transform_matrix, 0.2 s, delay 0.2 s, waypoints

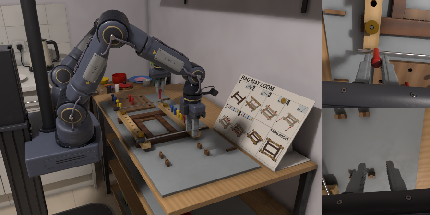R 460 -379 153, 0 0 -100, 0 -100 0, 35. L 560 146 142, 0 0 -100, -100 1 0, 17. Base. Camera -33 -1215 645, 37 85 -38, 91 -41 -1
right matrix: 1.000 0.000 0.003 0.460 0.000 -1.000 -0.003 -0.379 0.003 0.003 -1.000 0.153; gripper: 0.035
left matrix: -0.008 -1.000 -0.005 0.560 -1.000 0.008 0.000 0.146 0.000 0.005 -1.000 0.142; gripper: 0.017
base: 0.000 0.000 0.000

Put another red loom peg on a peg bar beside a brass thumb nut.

right matrix: 1.000 0.000 0.003 0.460 0.000 -1.000 -0.002 -0.379 0.003 0.002 -1.000 0.154
left matrix: -0.012 -1.000 -0.002 0.571 -1.000 0.012 0.002 0.058 -0.002 0.002 -1.000 0.133; gripper: 0.013
base: 0.001 0.000 0.000
